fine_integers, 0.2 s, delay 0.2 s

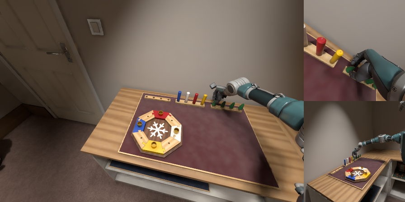R 709 -384 75, -1 0 -100, 99 -16 -1, 19, tips 15 30 125, 24 65 125, 6 63 126, -10 40 66, -22 39 60. Base. Camera 136 -1 612, 72 4 -70, 5 -100 0
70944,-38427,7476,-23920,-20343,125,1864,1519,3025,12450,2355,6505,12513,638,6274,12562,-964,4019,6598,-2163,3892,5973,0,0,0

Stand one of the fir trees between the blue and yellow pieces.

70862,-38409,7160,-23927,-20349,118,630,1529,3717,12453,2355,5878,12514,640,5651,12577,-950,4023,6520,-2147,3893,5981,2,9,1
